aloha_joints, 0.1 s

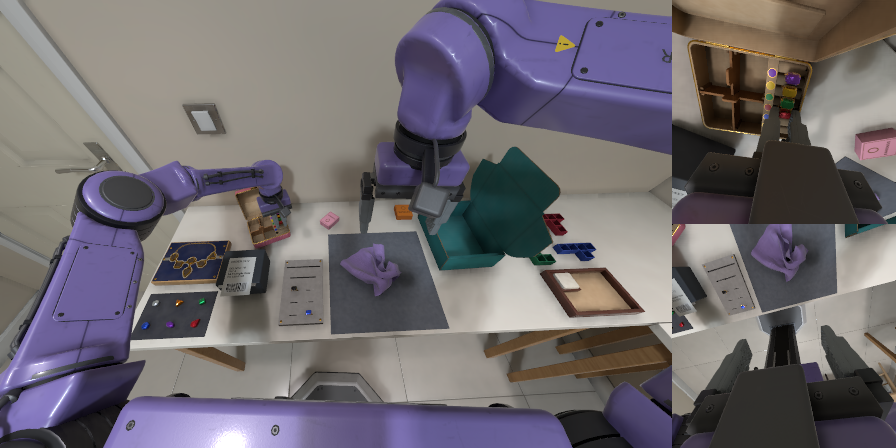R joints 147 36 72 112 102 112 -147, 347 -88 380, 0 0 -100, 0 -100 0, 94. L joints 105 20 41 64 -34 -71 73, 620 208 41, 0 0 -100, 44 -90 0, 15. Torso joints 737. Base. Camera 126 2 645, 63 2 -77, 3 -100 0
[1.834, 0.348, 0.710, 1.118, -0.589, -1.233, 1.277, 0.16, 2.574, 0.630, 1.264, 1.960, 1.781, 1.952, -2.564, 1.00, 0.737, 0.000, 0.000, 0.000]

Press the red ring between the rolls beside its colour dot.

[1.832, 0.347, 0.710, 1.117, -0.589, -1.232, 1.276, 0.32, 2.574, 0.629, 1.264, 1.959, 1.781, 1.952, -2.565, 1.00, 0.737, 0.000, 0.000, 0.000]
